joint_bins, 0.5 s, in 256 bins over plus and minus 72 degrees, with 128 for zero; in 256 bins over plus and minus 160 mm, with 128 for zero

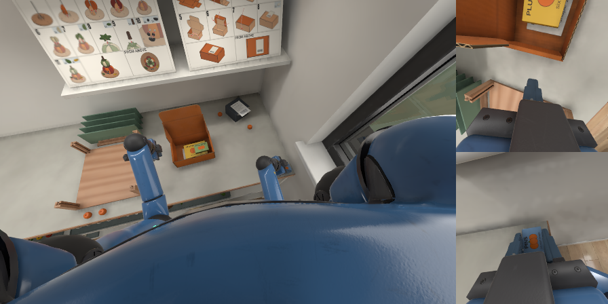R joints 6 -19 106 -48 -84 88, 311 -403 31, 0 -74 -67, -100 0 0, 41. L joints 6 5 111 1 -101 -92, 505 255 121, 26 1 -97, -97 -5 -26, 0. Torso joints 724. Base. Camera 91 -15 830, 44 -10 -89, -23 -97 0

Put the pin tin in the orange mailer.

101 128 148 146 115 105 102 128 128 128 128 128 128 0 128 128 128 128
